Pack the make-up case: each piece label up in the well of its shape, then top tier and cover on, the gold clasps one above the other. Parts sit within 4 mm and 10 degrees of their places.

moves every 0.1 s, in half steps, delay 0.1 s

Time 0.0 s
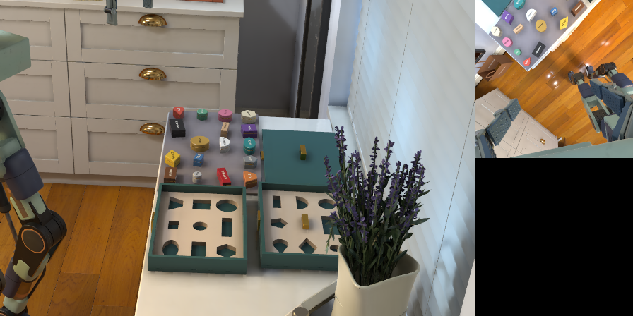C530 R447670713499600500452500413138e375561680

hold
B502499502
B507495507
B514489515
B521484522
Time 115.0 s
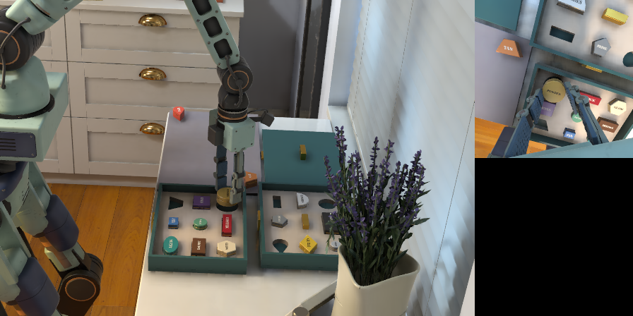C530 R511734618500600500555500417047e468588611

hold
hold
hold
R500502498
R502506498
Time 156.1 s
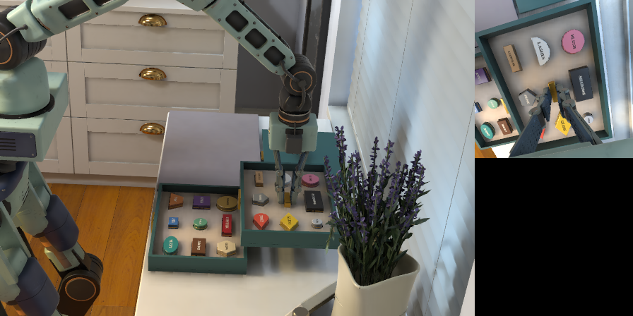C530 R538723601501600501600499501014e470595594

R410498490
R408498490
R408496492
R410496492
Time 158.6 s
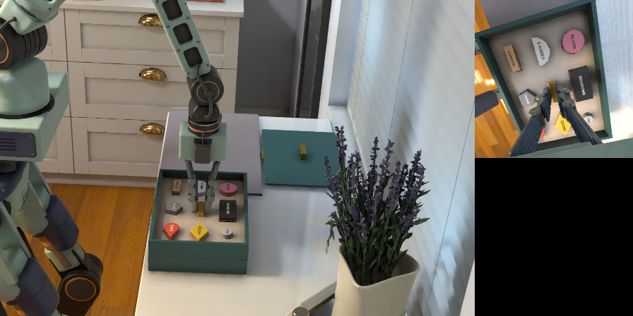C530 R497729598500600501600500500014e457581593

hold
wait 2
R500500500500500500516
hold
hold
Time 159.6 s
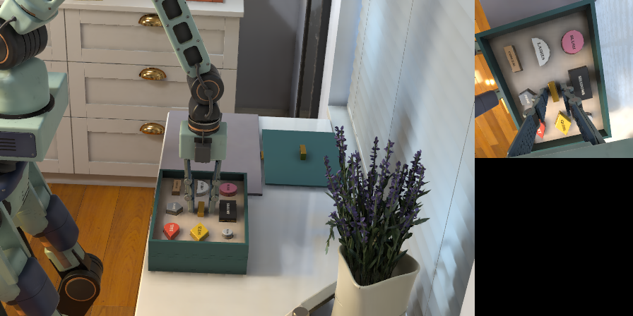C530 R497727598500600501600500500030e455580593

R526462539
R544468561500500500503
R555484576
R561496585
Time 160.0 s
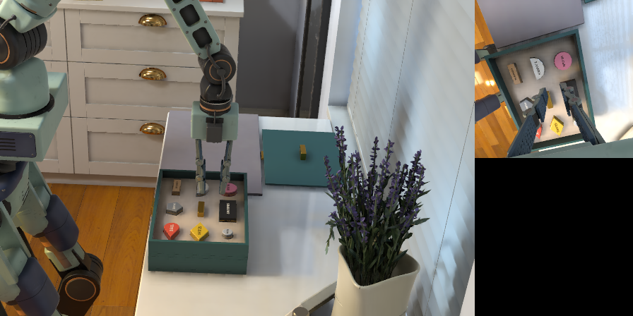C530 R506721610500600501600500500033e456579599

R563500586
R563500586
R561500585
R562500588
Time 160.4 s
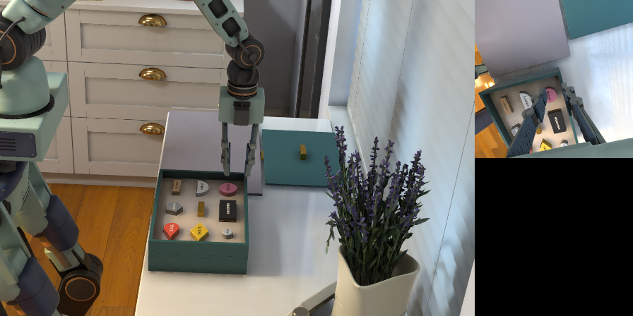C530 R520721629499600500600501500033e465585609

R561500583
R563500586
R561500585
R562500588
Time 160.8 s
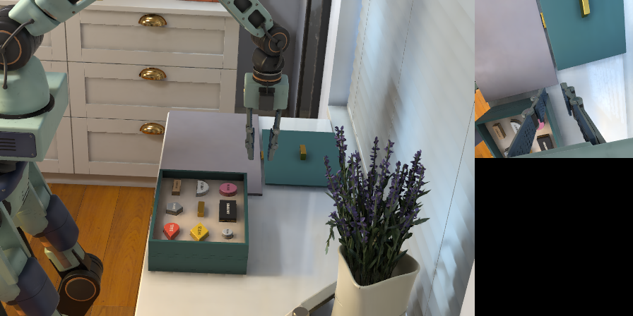C530 R533721647499600500600501500033e473594618

R563500586
R563500584
R563500586
R561504585
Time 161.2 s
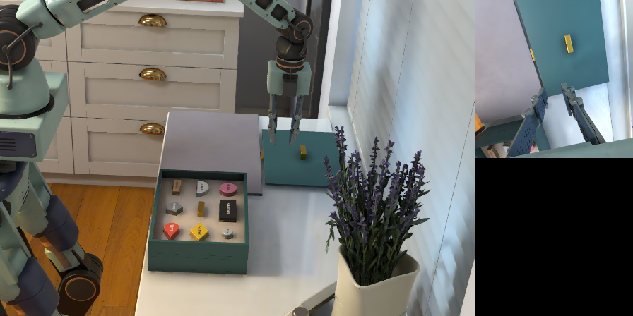C530 R547721665499600500600501500033e480607630

R560508581
R554518571
R541536554
R526546532
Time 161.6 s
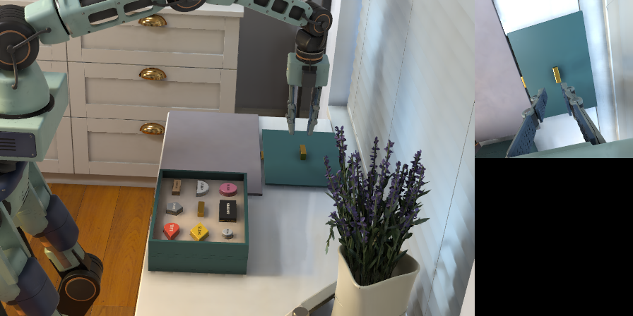C530 R557724680499600500600501501033e484622640

R513538513
R505524503
hold
hold
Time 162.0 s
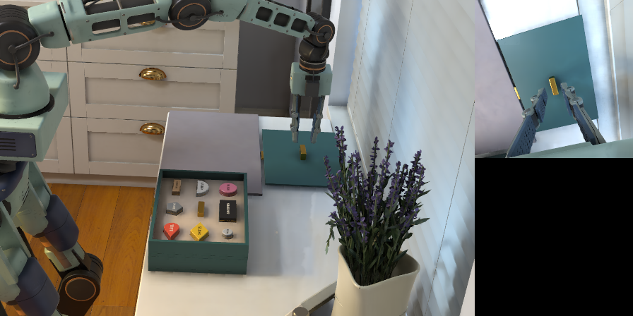C530 R559731683500600500600500501033e485634645

hold
R502500500
hold
R500514500
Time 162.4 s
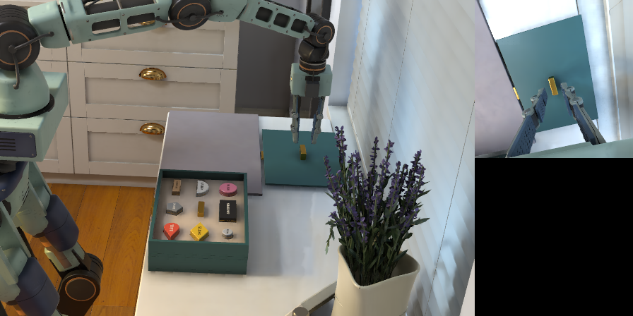C530 R560731683500600500600500501033e485634644

R500530502
R500542502
R500544500
R500536498
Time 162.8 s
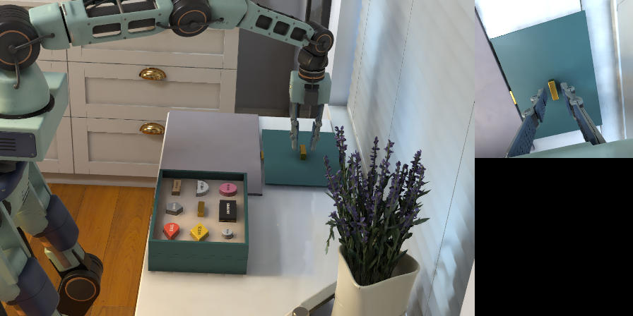C530 R559739683500600500600500501033e485640645

R500520500
hold
hold
hold
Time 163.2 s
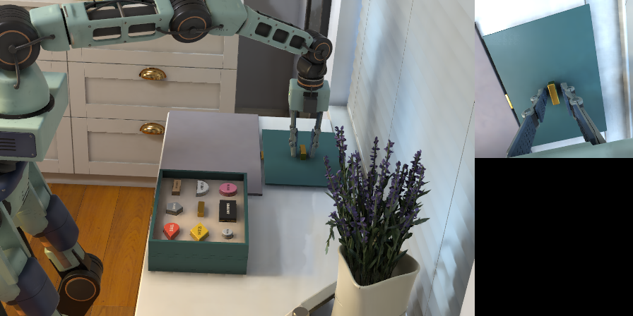C530 R559742683500600500600500501033e486641646

R500500500500500500475
hold
hold
hold
hold
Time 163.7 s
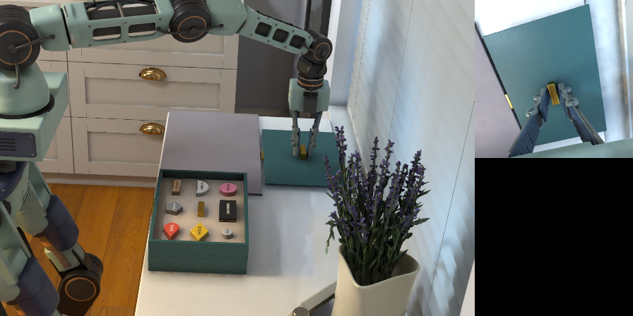C530 R559742683500600500600500501014e486641646

hold
hold
R500488500
R500472500
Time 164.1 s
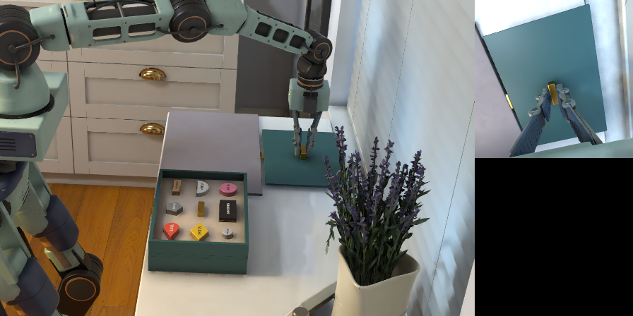C530 R559741683500600500600500501014e486641645

R500448498
R497430495
R492418488
R484418480
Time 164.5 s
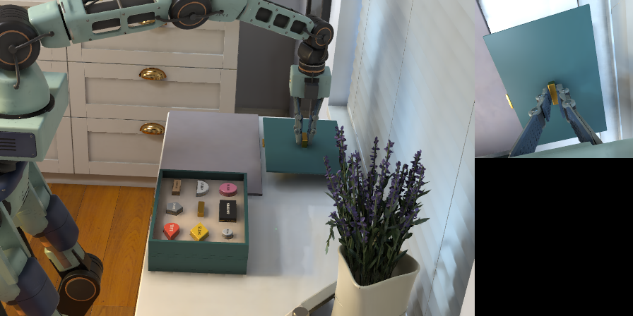C530 R559728682501600500600499501014e485629643

R473434463
R462452449
R453474436
R448488431
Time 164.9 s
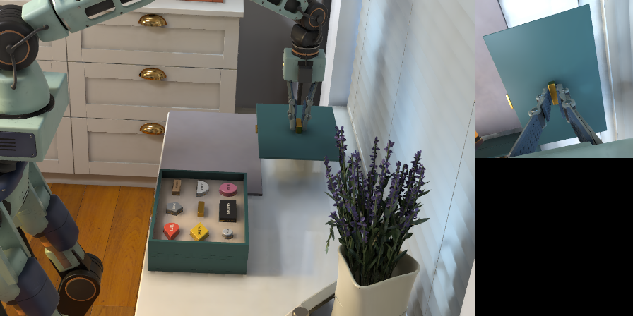C530 R551717671501600501600499501014e480609634

R448498429
R448498429
R448498429
R448498429
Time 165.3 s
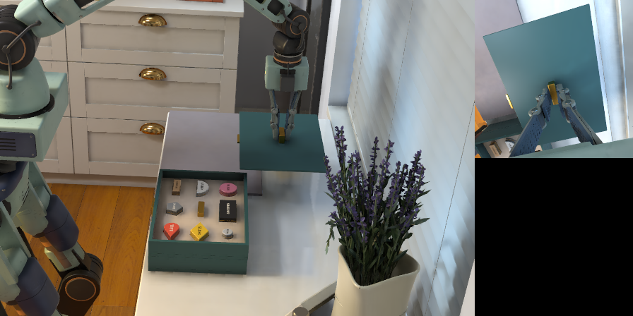C530 R540717656501600501600499501014e474596623

R448498429
R448498429
R450498429
R450498429
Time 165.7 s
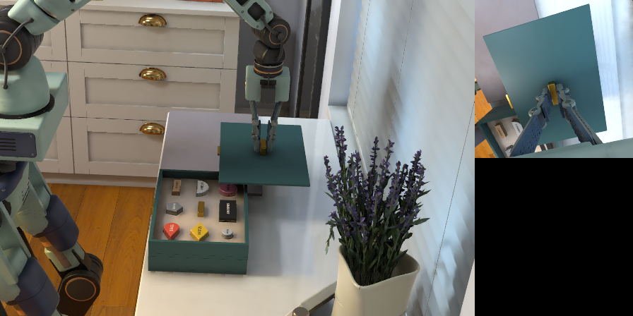C530 R528717640501600501600499500014e468588615

R448498429
R448498429
R448498429
R448498429
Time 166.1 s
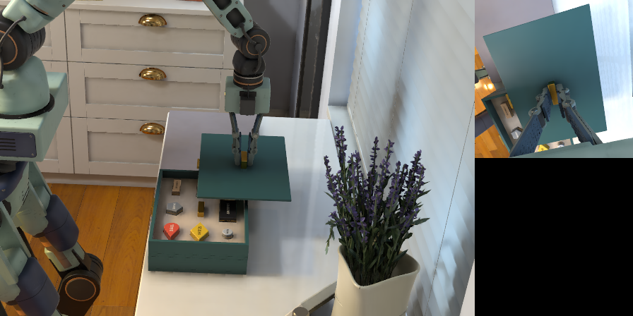C530 R517717625501600501600499500014e461581607

R448498429
R450500429
R448500429
R450500431
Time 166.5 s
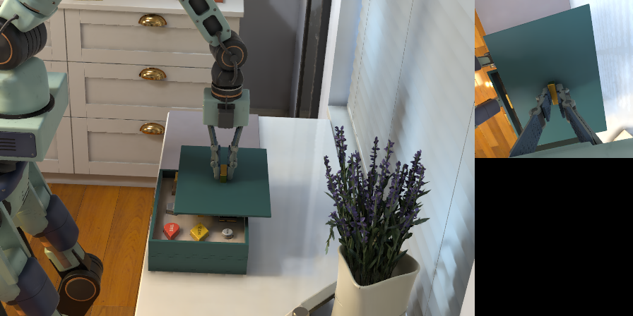C530 R505717609500600501600500500014e453577599

R458502441
R464504449498500502500
R477508466
R487512483
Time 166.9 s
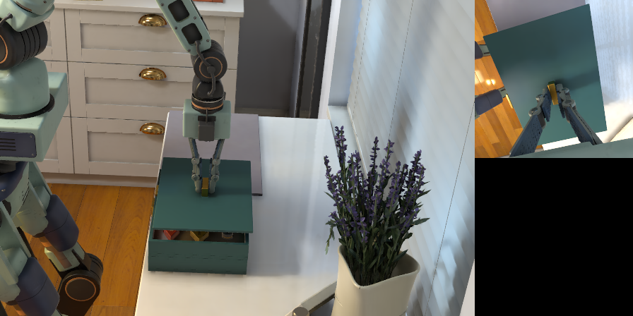C530 R498718599500600500600500500014e449575595

R495510493
R498502498
hold
hold
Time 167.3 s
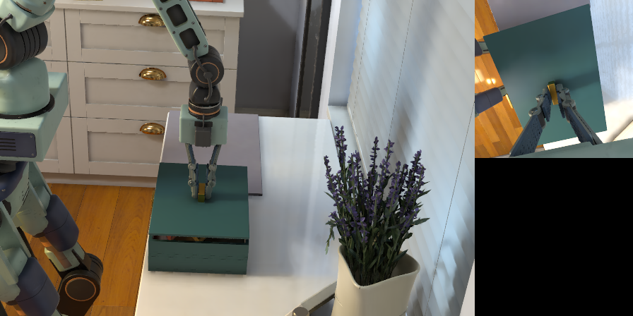C530 R497720598500600500600500500014e450576594

hold
R500502500
R500504500
R500506500
R500506500
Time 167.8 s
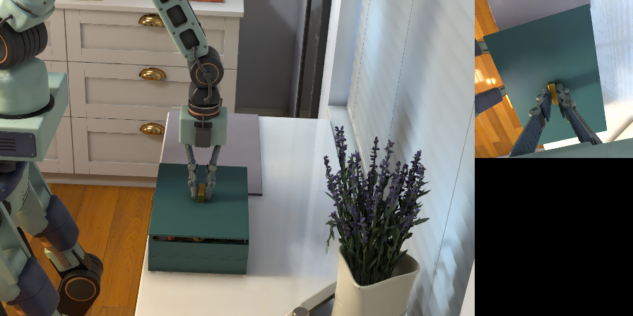C530 R497721598500600500600500500014e451576594

R500506500
R500506500
R500506500
R500506500
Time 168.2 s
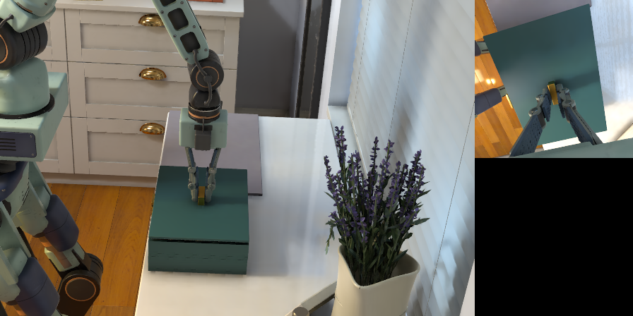C530 R497722598500600500600500500014e452577594

R500504500
hold
R500500500
hold
R500502500500500500516
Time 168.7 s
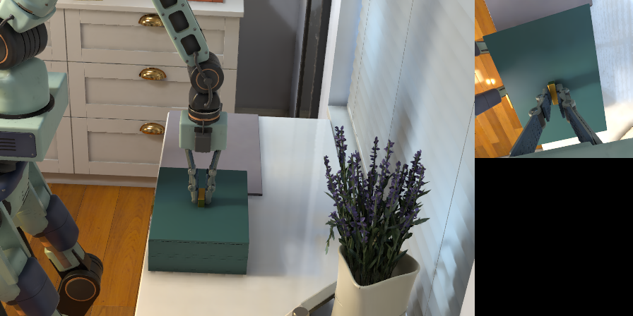C530 R497723598500600500600500500014e452577594

hold
hold
hold
R500498500500500500540
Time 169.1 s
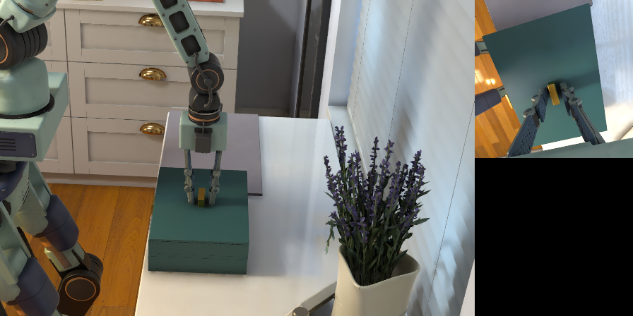C530 R497723598500600500600500500030e453578594

R500484500
R500466500
R498440502
R494418501
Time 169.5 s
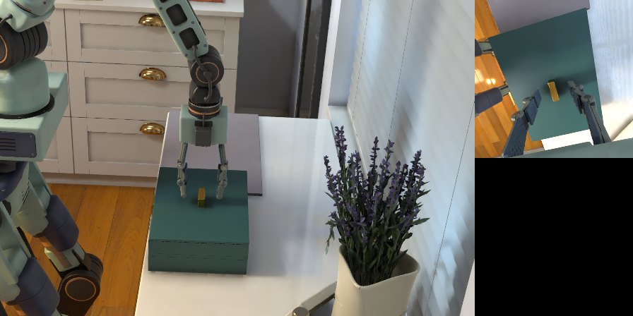C530 R497716598500600500600500500070e447573595

R489418502
R485428503
R485450503
R487466501
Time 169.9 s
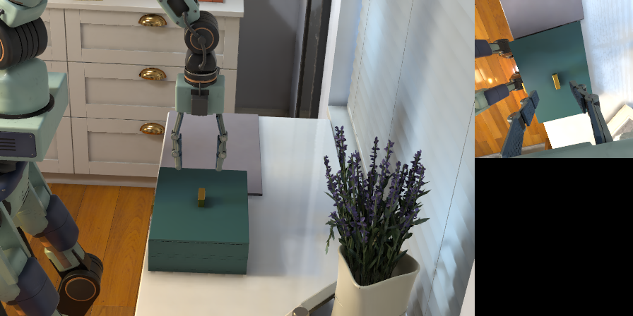C530 R494700598500600500600500500070e434566598

R491484502
hold
hold
hold
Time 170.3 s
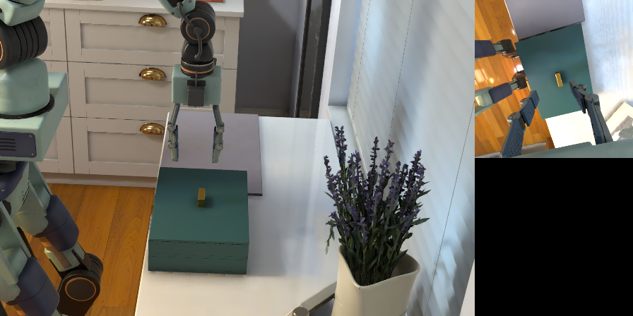C530 R493698599500600500600500500070e432565599

hold
hold
hold
hold
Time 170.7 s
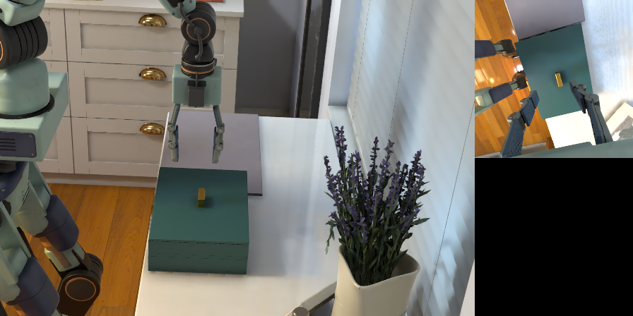C530 R493698599500600500600500500070e432565599

hold
hold
hold
hold
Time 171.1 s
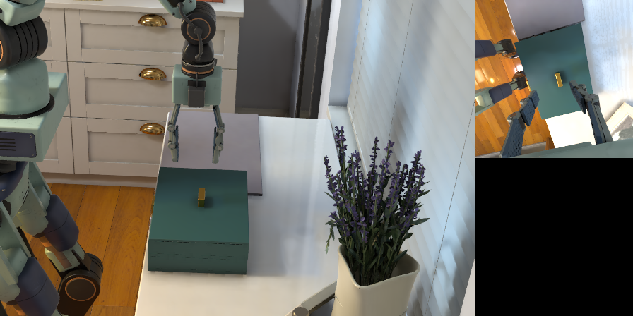C530 R493698599500600500600500500070e432565599

done
